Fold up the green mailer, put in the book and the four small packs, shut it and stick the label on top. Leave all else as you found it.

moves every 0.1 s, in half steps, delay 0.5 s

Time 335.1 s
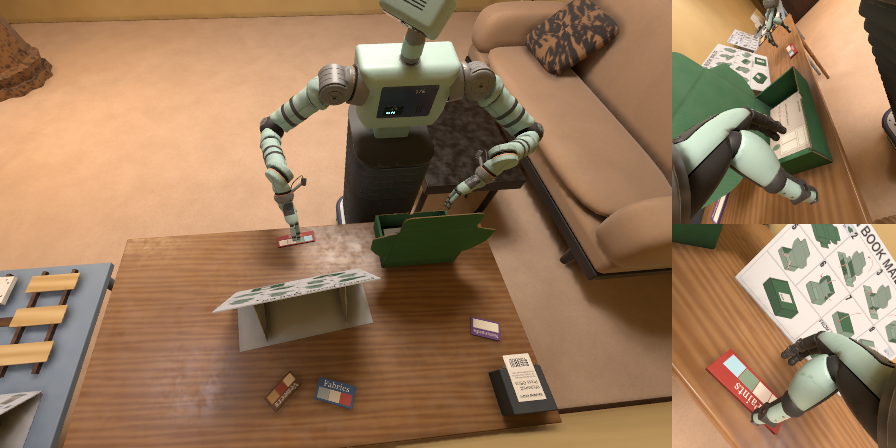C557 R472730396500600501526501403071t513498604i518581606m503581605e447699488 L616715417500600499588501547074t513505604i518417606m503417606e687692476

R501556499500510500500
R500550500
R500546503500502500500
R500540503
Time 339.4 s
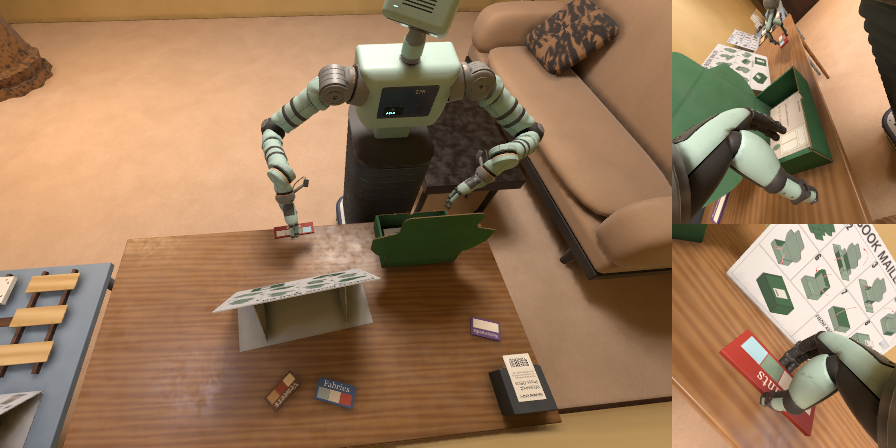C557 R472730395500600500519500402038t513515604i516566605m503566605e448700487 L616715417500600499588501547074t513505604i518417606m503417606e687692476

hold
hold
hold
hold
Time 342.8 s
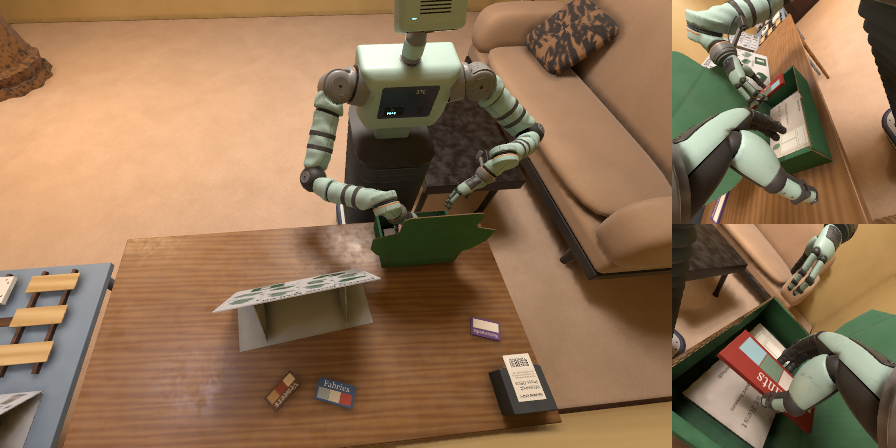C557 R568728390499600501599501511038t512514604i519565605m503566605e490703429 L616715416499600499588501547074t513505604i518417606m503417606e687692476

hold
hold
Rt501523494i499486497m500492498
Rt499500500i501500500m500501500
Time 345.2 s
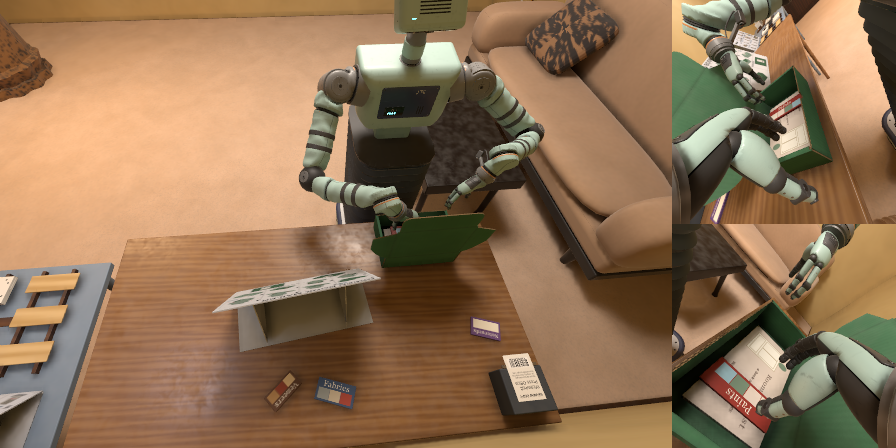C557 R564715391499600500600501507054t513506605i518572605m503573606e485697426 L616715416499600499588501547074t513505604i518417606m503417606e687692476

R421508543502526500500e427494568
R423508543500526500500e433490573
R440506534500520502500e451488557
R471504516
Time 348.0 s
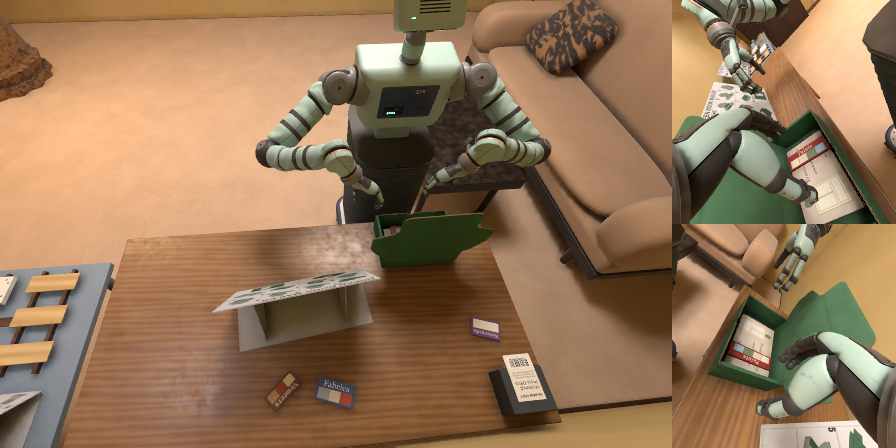C557 R532692397500600500595500469054t513506605i518572605m503572606e454681437 L591692410500600500596500528074t513505604i518417606m503417606e674680442

hold
R500506502e493488495 L502506502e507486493
R500520502e477472493 L502520502e522472489
R500536502502500500500e469470489 L500536500e529474484
R500548500e473480488 L500548498502500500500e525488481
R500556498e477492491 L502556500e520500485
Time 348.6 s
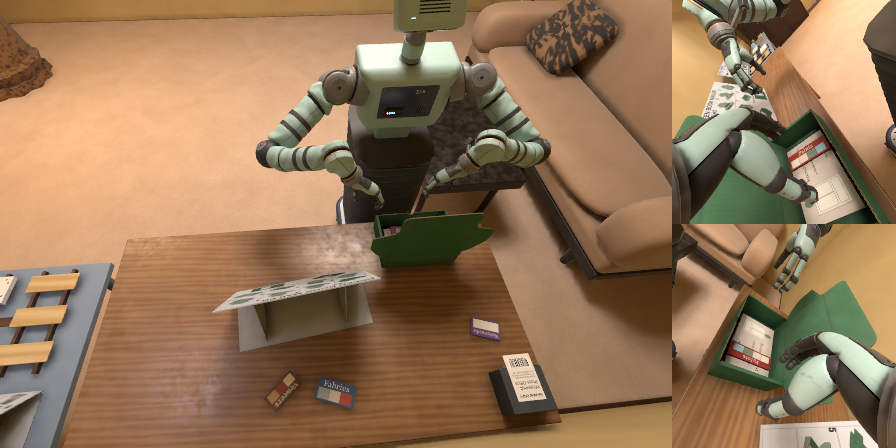C557 R532692397500600500595500469054t513506605i518572605m503572606e454681437 L591692410500600500596501528074t513505604i518417606m503417606e673680442

R500550500e483500491 L502550502e516506484
R499540504e487506490 L499540504e513510484
R499538504e490506488 L499538504e511512483
R499536504e492504489 L502536502e511510483
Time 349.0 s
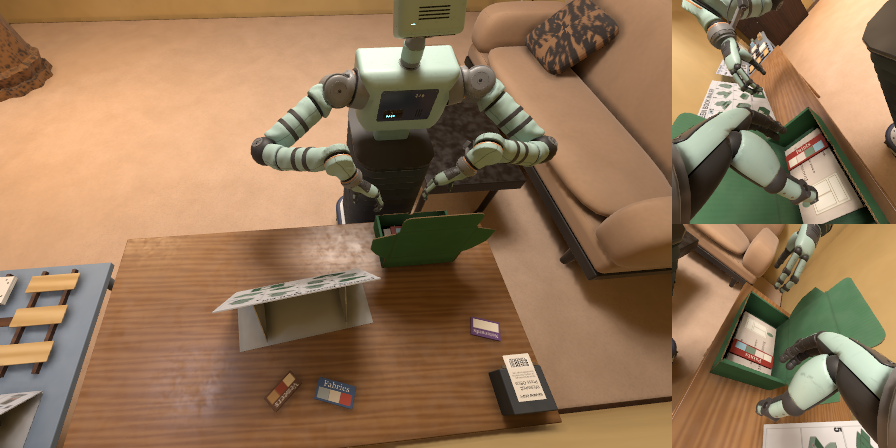C557 R532698397499600501595501469054t513506605i518572605m503572606e448677435 L591698409500600500596500528074t513505604i518417606m503417606e679677440

R499528504e492502489 L502530502e509504481
R501514504498500500500e494494489 L499516504498500500500e507494483
R501502504e497488493 L499502504e503486490
hold
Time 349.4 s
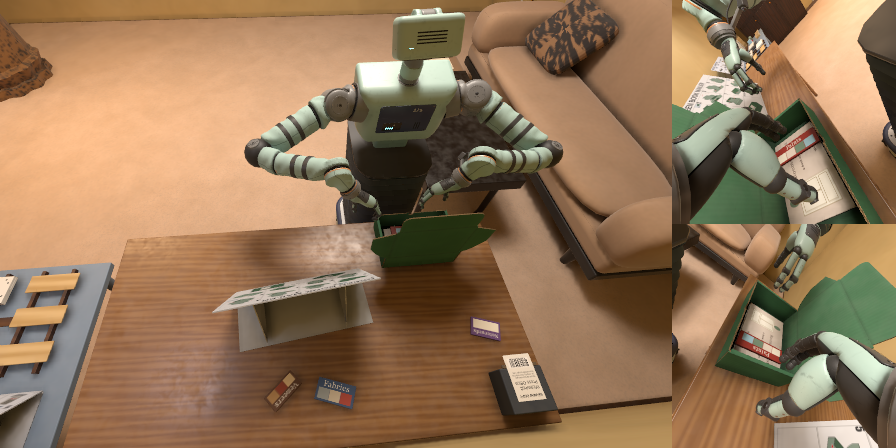C557 R532709397499600501595501469054t513506605i518572605m503572606e445679434 L591709409500600500596500528074t513505604i518417606m503417606e682680436

hold
hold
R500504500
Le496518497
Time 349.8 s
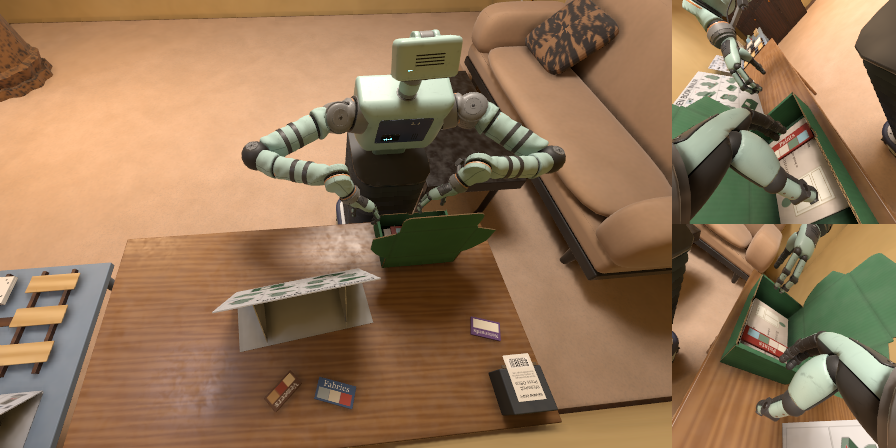C557 R532713397499600500595501469054t513506605i518572605m503572606e443678432 L591714409500600500596500528074t513505604i518417606m503417606e684680433

Le486556498
Le476584498
Le466592499
Le458592498
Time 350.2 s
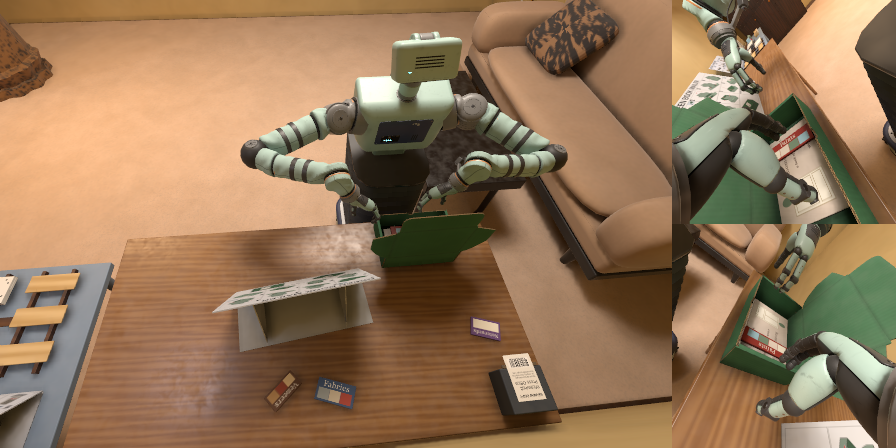C557 R532713397500600500595500469054t513506605i518572605m503572606e443678433 L591713410500600499596500528074t513505604i518417606m503417606e684680434

Le448588498
Le439584499
Le441568499
hold
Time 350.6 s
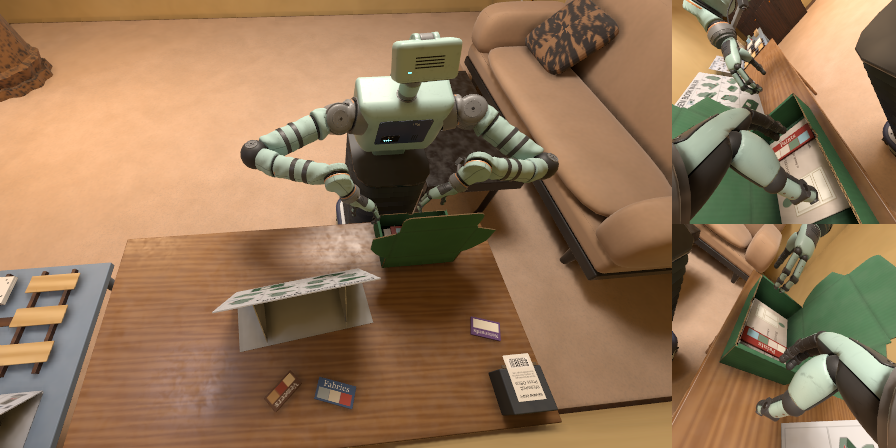C557 R532713397500600500595500469054t513506605i518572605m503572606e443678433 L591713410500600500596501528074t513505604i518417606m503417606e679697434

hold
hold
B502501494
B508503480
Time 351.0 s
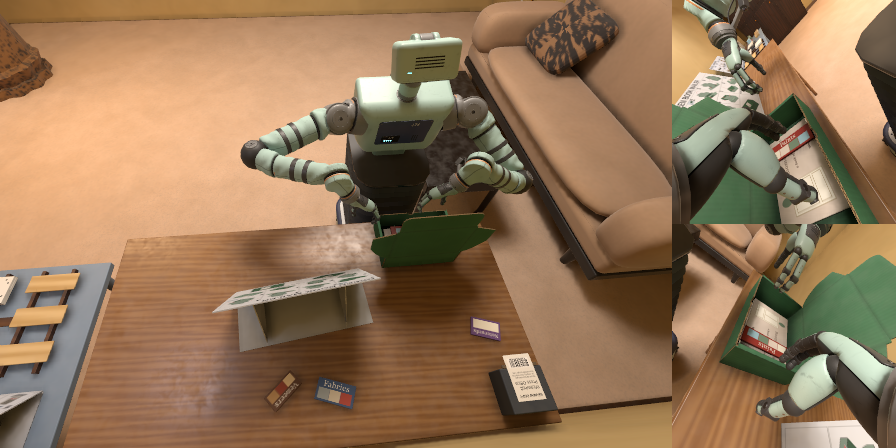C557 R532713397500600500595500469054t513506605i518572605m503572606e443678432 L591713410499600500596501528074t513505604i518417606m503417606e667716435

B514504463
B519505450
B522506444
B522506444
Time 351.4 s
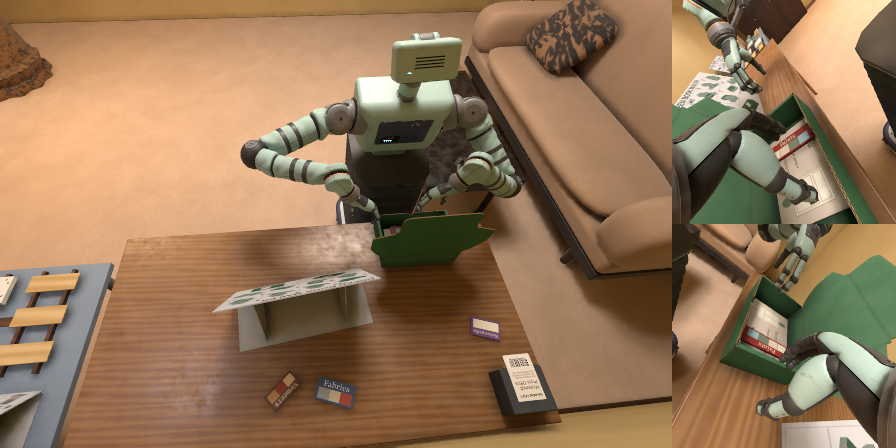C557 R532713397500600500595500469054t513506605i518572605m503572606e443678433 L591713410500600500596500528074t513505604i518417606m503417606e666716434

B518506452
B513504467
B506502485
hold
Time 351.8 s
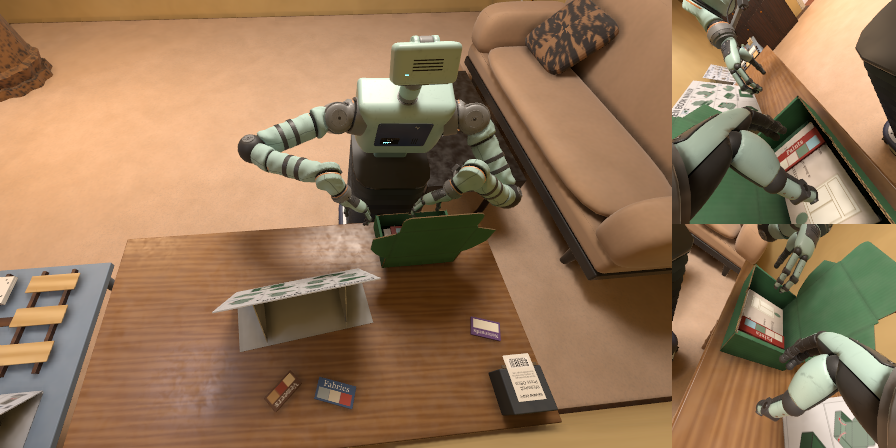C557 R522713395500600500591500458054t513506605i518572605m503572606e437678443 L581713400500600500599500516074t513505604i518417606m503417606e658716412

hold
hold
hold
E501499
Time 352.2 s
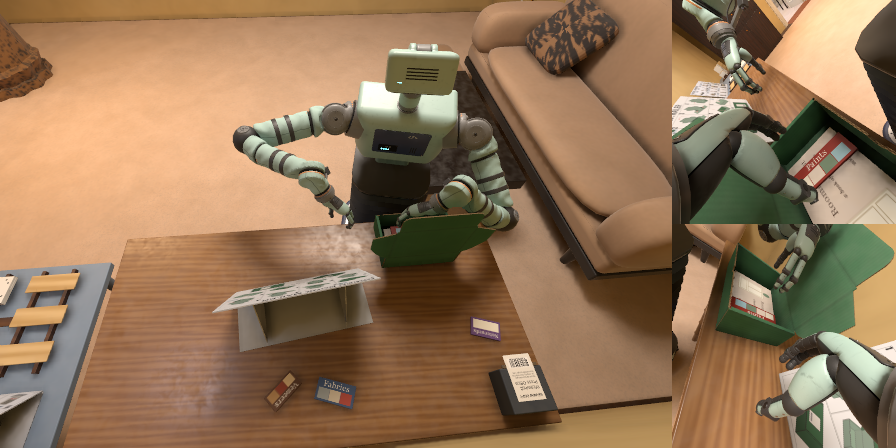C557 R511713394500600500585500447054t513506605i518572605m503572606e434678451 L571713392500600500600500504074t513505604i518417606m503417606e651716397

E516486
E544464
E574439
E591425
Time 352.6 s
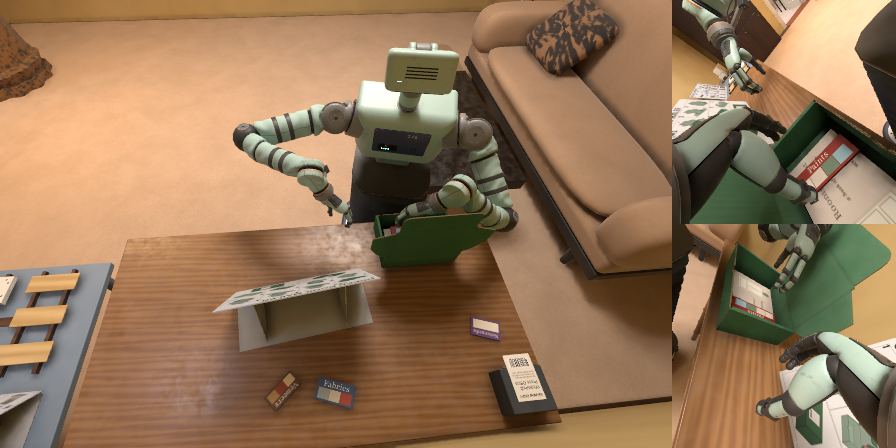C557 R511713395500600500585500447054t513506605i518572605m503572606e434678451 L571713392500600500600500503074t513505604i518417606m503417606e651716398

E587429
E562449
hold
hold
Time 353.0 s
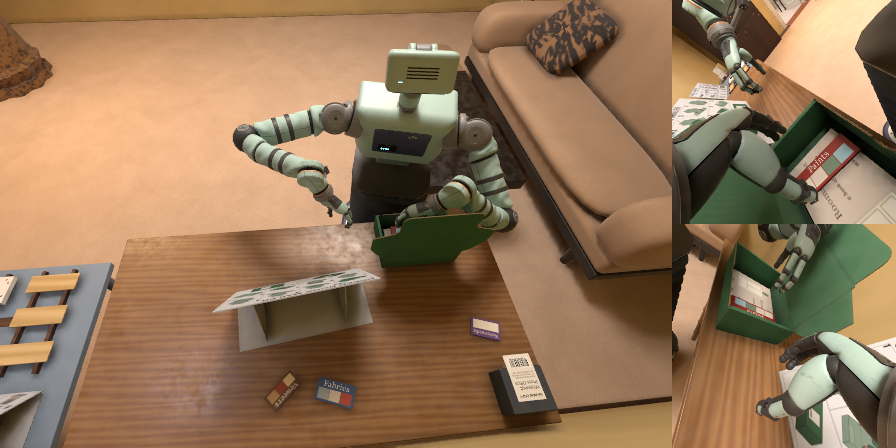C557 R511713395500600500585500447054t513506605i518572605m503572606e434678451 L571713392500600500600500504074t513505604i518417606m503417606e651716398

hold
hold
hold
hold
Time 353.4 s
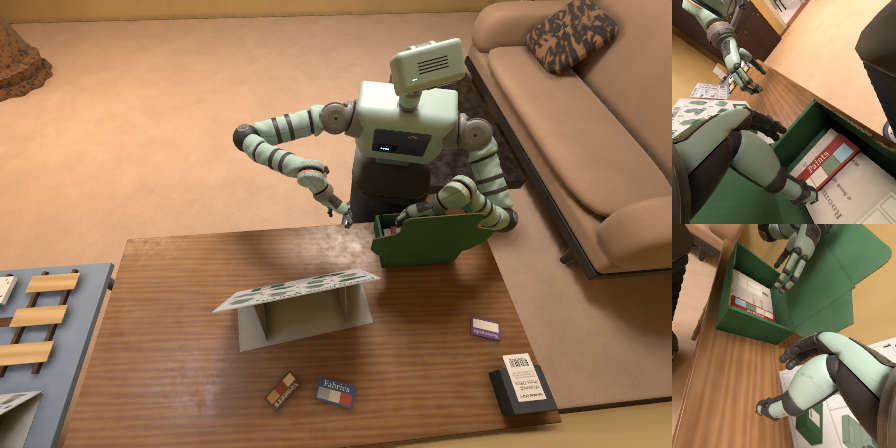C557 R511713395500600500585500447054t513506605i518572605m503572606e434678451 L571713392500600500600500504074t513505604i518417606m503417606e651716398

L533470510500498500500t500501500i500499499m501499499
L561440519500496500500t500504499i500495499m501495499
L571430521500494500500e566428495
L571430521t500503500e564428505
L571430521500496500500e568426513
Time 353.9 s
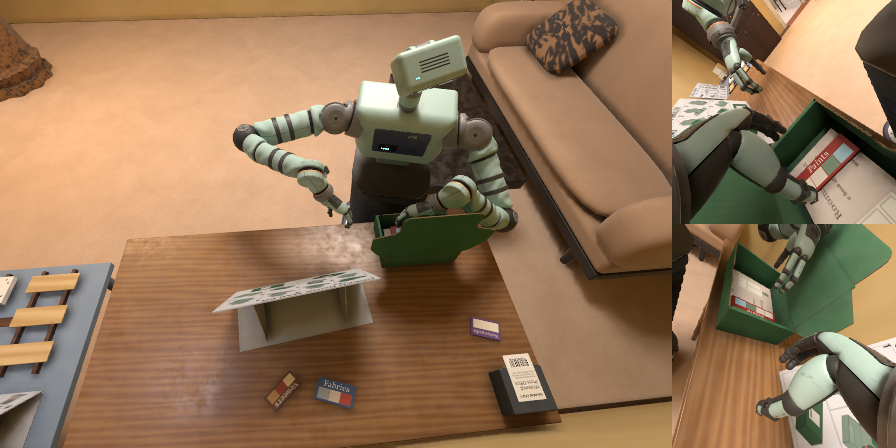C557 R511713395500600500585500447054t513506605i518572605m503572606e434678451 L571713392500600500600500504074t513505604i518417606m503417606e651716398

L571430521500494500500e566426523
L571432521503496499500e561428530
L571430521503496499500e557430536
L572432519501494498500e552436543
